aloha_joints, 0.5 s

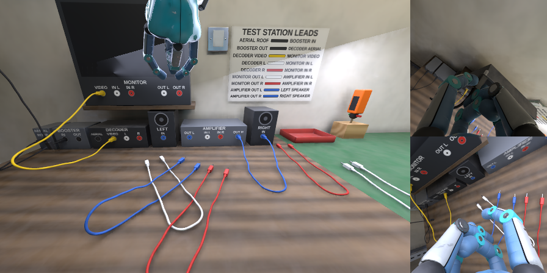R joints 109 28 -79 101 -112 72 80, 478 71 1084, 60 26 -76, -69 -30 -65, 0, tips 0 17 97, 15 0 123, 0 -17 70, -15 0 123. L joints 118 78 -61 56 -97 87 8, 557 501 1430, 81 5 -59, 59 3 81, 0, tips 0 -17 97, 10 0 122, 0 16 70, -10 0 122. Torso joints 426. Base. Head 0 20. Camera 170 0 1059, 94 0 -35, 0 -100 0
[2.057, 1.356, -1.057, 0.979, -1.687, 1.517, 0.136, 0.00, 0.000, -0.017, 0.097, 0.010, 0.000, 0.122, 0.000, 0.016, 0.070, -0.010, 0.000, 0.122, 1.901, 0.490, -1.375, 1.765, -1.954, 1.265, 1.391, 0.00, 0.000, 0.017, 0.097, 0.015, 0.000, 0.123, 0.000, -0.017, 0.070, -0.015, 0.000, 0.123, 0.426, 0.000, 0.000, 0.000, 0.002, 0.352]

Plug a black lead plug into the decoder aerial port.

[1.982, 1.372, -1.090, 0.992, -1.655, 1.415, 0.128, 0.00, 0.000, -0.023, 0.085, -0.008, 0.000, 0.112, 0.000, 0.017, 0.078, 0.007, 0.000, 0.111, 1.899, 0.489, -1.376, 1.767, -1.957, 1.264, 1.394, 0.00, 0.000, 0.024, 0.085, 0.015, 0.000, 0.123, 0.000, -0.017, 0.079, -0.015, 0.000, 0.123, 0.427, 0.000, 0.000, 0.000, 0.001, 0.352]
